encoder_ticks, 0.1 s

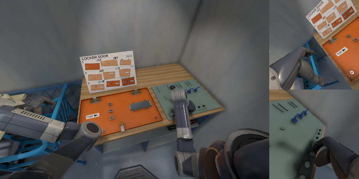R joints 31 16 -16 94 -30 -95 65, 427 -425 40, 0 0 -100, 7 -100 0, 10, tips 15 33 124, 24 59 125, 7 59 125, -10 41 57, -22 41 51. L joints -12 50 55 113 -17 -114 -53, 449 350 223, 0 0 -100, -100 0 0, 96, tips 15 12 123, 21 -106 124, 4 -106 125, -13 -107 122, -28 -104 102. Torso joints 606. Base. Camera 112 -16 667, 67 -13 -73, -19 -98 0
2399,2230,1865,3113,1701,969,2786,10,15,33,124,24,59,125,7,59,125,-10,41,57,-22,41,51,1916,2618,2673,3336,1858,747,1441,96,15,12,123,21,-106,124,4,-106,125,-13,-107,122,-28,-104,102,606,0,0,2048

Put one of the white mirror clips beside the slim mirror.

2356,2254,1851,3131,1696,902,2809,0,16,44,120,23,53,124,6,55,123,-11,42,56,-21,42,51,1916,2618,2674,3336,1858,747,1441,96,15,12,123,21,-106,124,4,-106,125,-13,-107,122,-28,-104,102,606,0,0,2048
